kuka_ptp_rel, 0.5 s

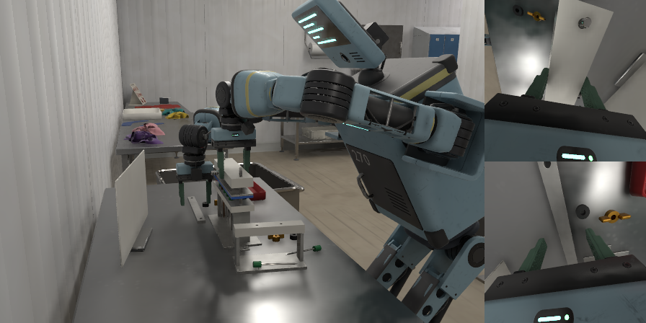R joints 123 31 -105 78 -85 78 -45, 601 -207 34, 0 -1 -100, -100 -2 0, 72. L joints 137 12 -99 83 -72 86 -20, 522 11 171, 0 -1 -100, 100 1 0, 56. Torso joints 381. Base. Camera 756 1099 449, -22 -95 -22, -97 23 -1

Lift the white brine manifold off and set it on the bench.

R: PTP_REL {A1 9.53, A2 -0.28, A3 2.83, A4 -1.24, A5 6.42, A6 9.72, A7 -1.40}
L: PTP_REL {A1 4.08, A2 0.16, A3 2.94, A4 -5.75, A5 3.42, A6 6.34, A7 -4.54}
L: GRIP(45.7)
SET_torso({t1 1.1})
